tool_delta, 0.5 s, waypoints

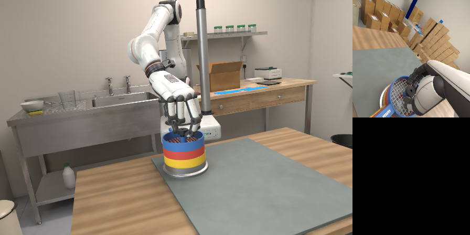R 1 238 759, -1 100 0, 72 0 -70, 43, tips 21 35 176, 34 99 179, 9 99 178, -14 57 94, -31 56 84. Base. Camera 379, -2 25 97, 100 8 0

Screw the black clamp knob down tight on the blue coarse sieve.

R497500501500501402499t500500500m500501500r500501500l501500500 B500500500
